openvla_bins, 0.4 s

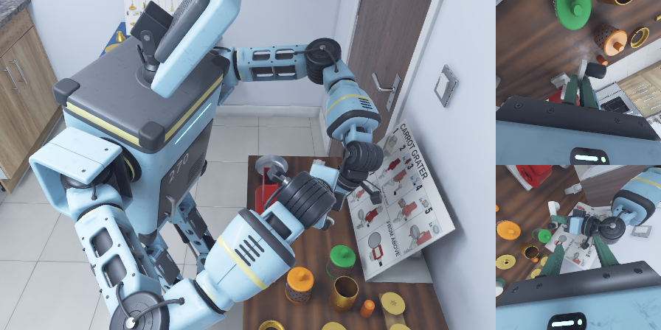R 168 58 776, 36 1 93, 26 -96 -9, 57. L 198 132 989, -35 73 58, -62 28 -73, 7. Base. Camera 1798, 0 -71 -70

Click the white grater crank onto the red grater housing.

128 128 129 128 128 128 132 147 106 83 108 75 115 0 128 128 128
